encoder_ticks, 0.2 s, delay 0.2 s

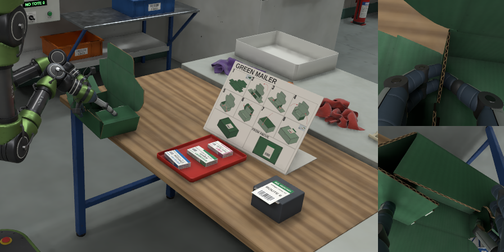R joints -37 -9 122 -55 -86 -83, 482 -71 861, 55 10 -83, -47 86 -21, 126, tips 0 -72 147, 12 74 147, -12 74 147. L joints -7 0 108 40 -73 80, 581 95 822, 60 -3 -80, -6 -100 0, 0, tips 0 7 144, 12 -6 146, -12 -7 146. Torso joints 564. Base. Camera -458 -1594 1748, 61 65 -46, 75 -65 7
1624,1947,3440,1425,1067,1106,126,0,-72,147,12,74,147,-12,74,147,1964,2046,3276,2498,1220,2964,0,0,7,144,12,-6,146,-12,-7,146,564,0,0,2048

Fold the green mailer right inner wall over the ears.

1659,1939,3444,1467,1086,1095,126,0,-74,146,12,73,146,-12,72,147,1965,2047,3272,2498,1218,2966,0,0,-20,127,12,22,130,-12,15,133,564,0,0,2048
